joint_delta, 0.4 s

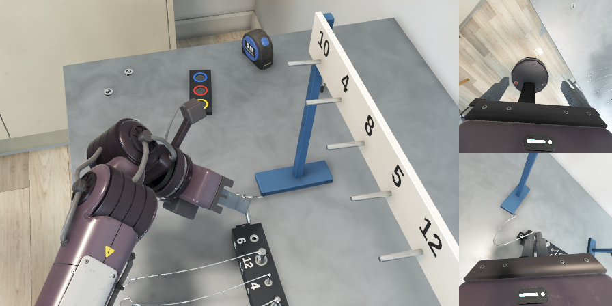R joints -18 40 11 121 -19 -81 39, 457 -455 103, 44 -55 -71, -27 -84 48, 5. L joints 151 -4 -128 111 -28 44 -151, 373 -48 252, 0 0 -100, 0 -100 0, 110. Torso joints 748. Camera 54 -632 754, 57 27 -77, 45 -89 2

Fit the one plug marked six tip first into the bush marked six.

R463485497496687531705495
